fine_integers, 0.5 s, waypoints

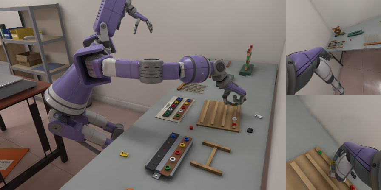R 710 -371 44, 0 0 -100, 97 -25 0, 5, tips 18 32 107, 18 60 108, 6 44 66, -10 42 58. L 391 349 309, 0 0 -100, -100 0 0, 96, tips 15 12 123, 21 -106 124, 4 -106 125, -13 -107 122. Camera 202 -1178 541, 9 90 -43, 99 -13 -6
71046,-37141,4423,24811,19257,10,516,1821,3208,10666,1834,6003,10831,609,4443,6558,-974,4178,5840,39105,34950,30888,22208,-22207,2,9600,1503,1200,12308,2110,-10567,12423,396,-10621,12530,-1255,-10690,12154

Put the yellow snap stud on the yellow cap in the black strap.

54155,-45562,4870,24837,19275,-2,0,1844,3620,10454,1924,5559,10625,610,4455,6558,-969,4105,5900,39083,34899,30910,22218,-22208,-1,9600,1503,1200,12308,2110,-10567,12423,396,-10621,12530,-1254,-10690,12154
